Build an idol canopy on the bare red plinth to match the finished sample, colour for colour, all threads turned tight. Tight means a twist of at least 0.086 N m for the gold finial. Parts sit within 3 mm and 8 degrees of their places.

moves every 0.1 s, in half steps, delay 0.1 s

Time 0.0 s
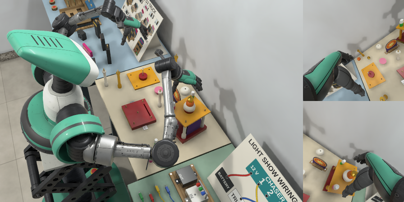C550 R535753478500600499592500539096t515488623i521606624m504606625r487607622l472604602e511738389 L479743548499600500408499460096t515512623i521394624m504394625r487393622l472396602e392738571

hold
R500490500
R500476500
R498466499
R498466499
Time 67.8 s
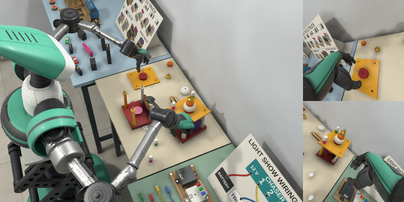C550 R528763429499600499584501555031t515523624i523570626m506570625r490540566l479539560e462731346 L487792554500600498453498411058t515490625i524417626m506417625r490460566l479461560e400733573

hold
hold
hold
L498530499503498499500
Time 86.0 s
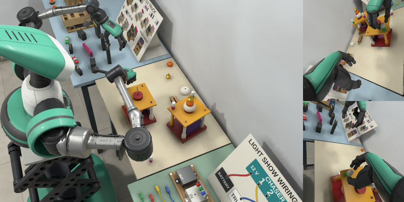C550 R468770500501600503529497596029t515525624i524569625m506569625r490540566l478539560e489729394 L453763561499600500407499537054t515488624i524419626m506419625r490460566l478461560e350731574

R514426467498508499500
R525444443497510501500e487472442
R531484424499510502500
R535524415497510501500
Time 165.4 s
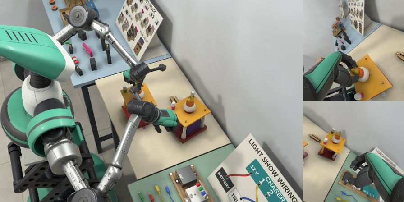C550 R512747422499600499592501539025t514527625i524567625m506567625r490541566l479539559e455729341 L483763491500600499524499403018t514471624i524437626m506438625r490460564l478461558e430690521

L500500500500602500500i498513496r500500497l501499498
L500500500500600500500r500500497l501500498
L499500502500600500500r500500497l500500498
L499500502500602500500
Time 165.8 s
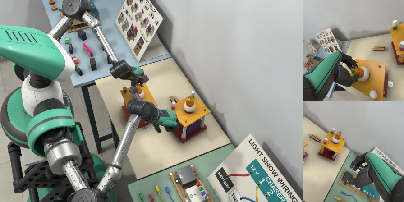C550 R512747422499600499592501539025t514527625i524567625m506567625r490541566l479539559e455729341 L483763491499600499449499414017t514470624i525437626m506439624r490460561l479460555e422688534

L499500502500602500500r500499497l500500498e449526584
L499500502499600502500t504481494l500499498
L497502501497600501500e449546577
L499502502497598501500
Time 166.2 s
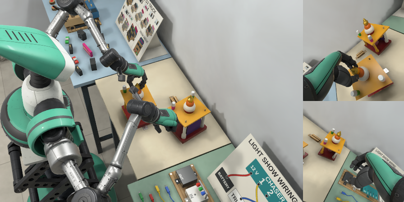C550 R512747422499600499592501539025t514527625i524567625m506567625r490541566l479539559e455729341 L483763491499600500403499474017t514470624i525437626m506439624r490459558l479460553e411693553

L499502502497594501500i497513496r499499499l500499499
L502502501497590501500e485552537
L504500501498588499500e501562528
L502500501500590500500r500498499e523594525
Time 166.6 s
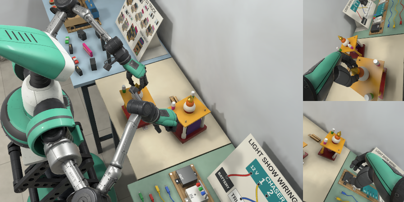C550 R512747422499600499592501539025t514527625i524567625m506567625r490541566l479539559e455729341 L483763491499600500411499545017t515470624i525437626m506439624r490459557l478458551e404704564

L501502503499596502500
L501502504499600504500
L500502500499602504500
L499502497499604502500e569532455
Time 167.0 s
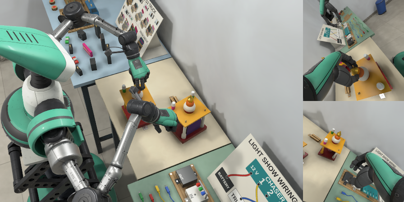C550 R512747422499600499592501539025t514527625i524567625m506567625r490541566l479539559e455730341 L483763492500600500461500592017t515470624i525437626m506439624r490457556l478458551e411721566

L499502497499604502500
L499502497499602502500e573508433
L499502497501602503500e567494426
L500502500501580503500
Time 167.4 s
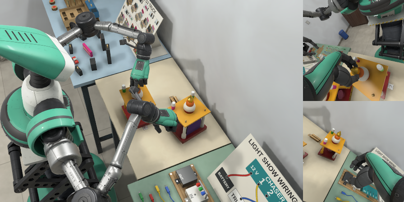C550 R512747422499600499592501539025t514527625i524567625m506567625r490541566l479539559e455729341 L483763491500600499537501593017t515470624i525437626m506439624r490457556l478458551e426726555

L500500500501540503500
hold
L497500501t504484495i497513496m500502499
Lt503487496i498511496m500501500
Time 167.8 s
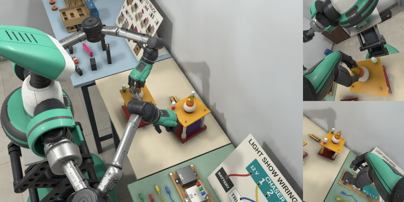C550 R512747422499600499592501539025t514527625i524567625m506567625r490541566l479539559e455729341 L484763491499600499568501573017t515470624i525437626m506439624r490457556l478458551e432726547

hold
hold
L500502500i498511497
hold
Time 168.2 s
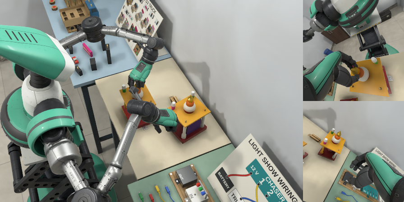C550 R512747422499600499592501539025t514527625i524567625m506567625r490541566l479539559e455729341 L483764491499600499568501573017t515471624i525437626m506438625r490457556l478458551e432725547

hold
Lt502489497i498509497
L500500500500498500500t501496499i499503499m500501500
L500500500500494500500t500501500i500499500m500499500
L499500502500492500500t500501500i500499500m500498500
L499498502500482500500t500502500i500498500m500498500e488492515
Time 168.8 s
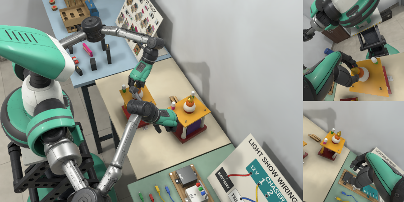C550 R512747422499600499592501539025t514527625i524567625m506567625r490541566l479539559e455729341 L483764491499600499566501575019t515472624i524436626m506438625r490457556l478458551e432726547

L500498500500468500500t500502500i500498500m500497500
L499496502501438498500t500504500i500494500m500495500r500501501l500501501
L499496502501408498500i500496499r500500503l500500503e438492565
L497496501500396500500t500502500i499497499r500501504l500501503
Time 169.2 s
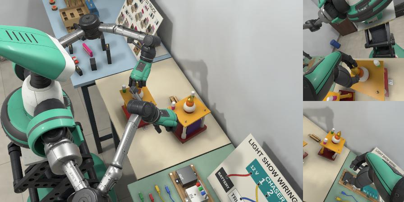C550 R512747422499600499592501539025t514527625i524567625m506567625r490541566l479539559e455730341 L484763491499600500544500590025t515474624i525433626m506435625r490457556l478458551e427725553

L497498501500392500500m500498500r500500505l501502506e427478557
L500498500499392497500i499500500r500502506
L501498498499394497500r500501504l500500503e435450532
L499498497498400499500r500500502l500500502e447432513
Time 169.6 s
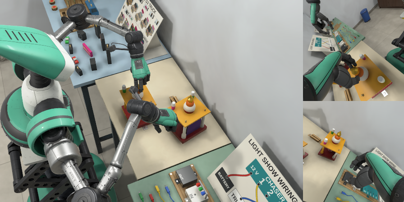C550 R512747422499600499592501539025t514527625i524567625m506567625r490541566l479539559e455729341 L484763492499600501466499594030t515476624i524430625m506431625r490458562l479461557e412720565

L498498499499408497500r500500502
L500498500501410498500
L500500500501410498500l501500501e497438473
L500498500501410498500r500501501
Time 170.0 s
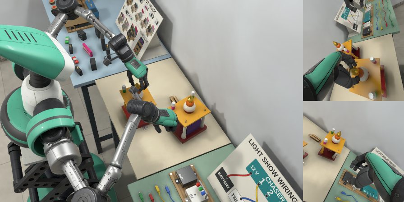C550 R512747422499600499592501539025t514527625i524567625m506567625r490541566l479539559e455729341 L483763491498600499412499548030t515476624i523430625m506431625r490459565l478461559e405706565

L500498500502402501500e530440445
L503498499502396501500
L503498499503392499500e554448415
L501498498503392499500
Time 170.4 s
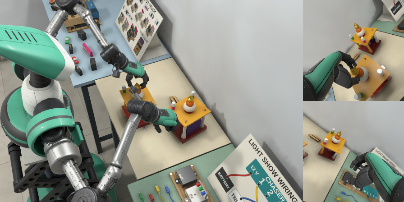C550 R512747422499600499592501539025t514527625i524567625m506567625r490541566l479539559e455729341 L483763491498600498403498478030t515476624i523430625m506431625r490460566l479461559e410694554

L500498500504392499500e556474408
L500500500504392501500
L500500500502394501500e551500416
L499500497501394503500e542502419
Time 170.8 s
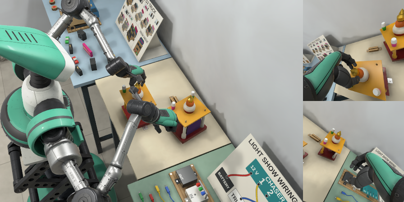C550 R512747422499600499592501539025t514527625i524567625m506567625r490541566l479539559e455729341 L484763491500600499450499414030t515476624i523430625m506431625r490460566l479461559e422689536

L499498497501392503500
L499498497502396501500
L500500500500408500500e536540477
L499500502499418502500
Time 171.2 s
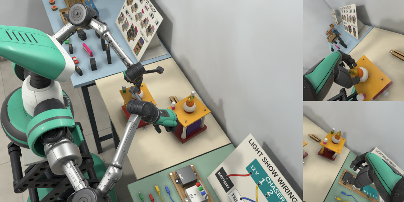C550 R512747422499600499592501539025t514527625i524567625m506567625r490541566l479539559e455730341 L484763491500600499527499404030t515476624i523430625m506431625r490460566l479461559e431692522

L499500502499440502500e512510479
L500500500500472500500
hold
hold
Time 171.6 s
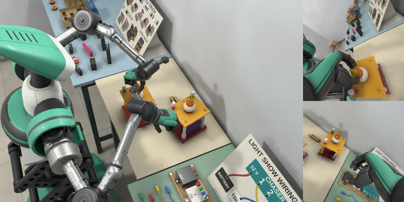C550 R512747422499600499592501539025t514527625i524567625m506567625r490541566l479539559e455729341 L484763492500600500566500425030t515476624i523430625m506431625r490460566l479461559e434695518

hold
L498500499500502500500t500496500i500504500m500504500
L498498499500506500500e502504505
L498498499500508500500t500496500i500504500e503508510
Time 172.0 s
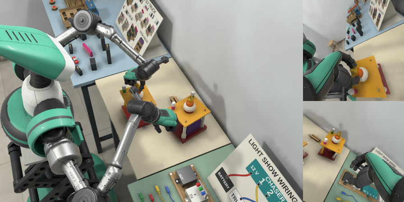C550 R512747422499600499592501539025t514527625i524567625m506567625r490541566l479539559e455729341 L483763491500600499566500425029t515476624i523431625m506431625r490460566l479461559e434695518

L500500500500510500500t500496500i500504500m500504500e503508510
L500502500500518500500i500504500m500504500e502508511
L500502500500532500500t500499500i500505500
L500502500500564500500t500497499i500501499m500500499e478470507
